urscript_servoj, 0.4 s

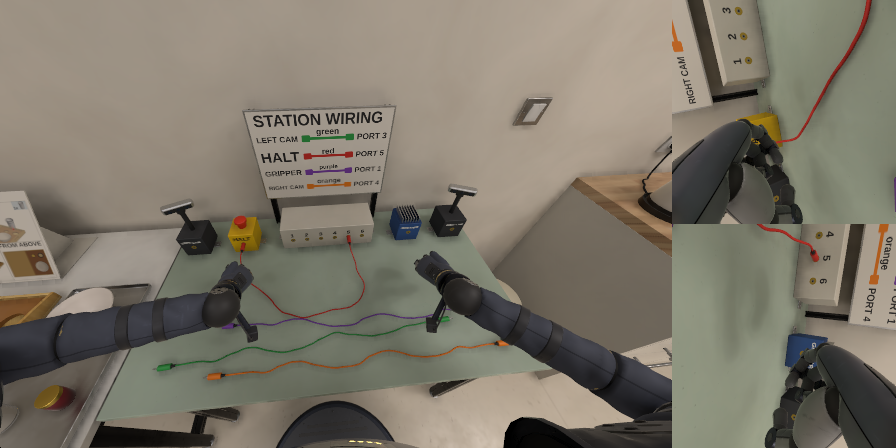R joints 5 57 -35 122 -3 -62 7, 478 -339 75, 37 -63 -68, 81 58 -9, 15, tips 18 26 106, 17 68 107, 6 43 74, -10 41 67, -21 39 60. L joints 54 54 -94 121 2 -80 32, 484 276 75, 31 69 -65, -83 54 17, 15, tips 17 -26 107, 17 -68 108, 6 -44 74, -10 -40 66, -21 -39 60. Torso joints 748. Base. Camera 131 -7 662, 70 -6 -71, -8 -100 0
servoj([0.0814, 0.9985, -0.6187, 2.1364, -0.0464, -1.0754, 0.1154]) # right
rq_move(216) # right
set_thumb([0.018, 0.026, 0.106]) # right
set_index([0.017, 0.068, 0.107]) # right
set_middle([0.006, 0.043, 0.074]) # right
set_ring([-0.010, 0.041, 0.067]) # right
set_little([-0.021, 0.039, 0.060]) # right
servoj([0.9509, 0.9505, -1.6355, 2.1142, 0.0274, -1.3919, 0.5538]) # left
rq_move(216) # left
set_thumb([0.017, -0.026, 0.107]) # left
set_index([0.017, -0.068, 0.108]) # left
set_middle([0.006, -0.044, 0.074]) # left
set_ring([-0.010, -0.040, 0.066]) # left
set_little([-0.021, -0.039, 0.060]) # left
set_torso([0.748])
set_base([0.000, 0.000, 0.0000])

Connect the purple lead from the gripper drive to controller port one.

servoj([-0.1365, 1.1000, -0.4582, 2.1739, -0.1201, -1.1673, 0.4085]) # right
rq_move(215) # right
set_thumb([0.017, 0.026, 0.106]) # right
set_middle([0.006, 0.044, 0.073]) # right
servoj([0.8454, 0.8897, -1.5871, 2.1662, -0.0301, -1.6720, 0.7788]) # left
rq_move(215) # left
set_thumb([0.018, -0.025, 0.107]) # left
set_middle([0.006, -0.043, 0.073]) # left
set_base([0.000, 0.000, -0.0002])
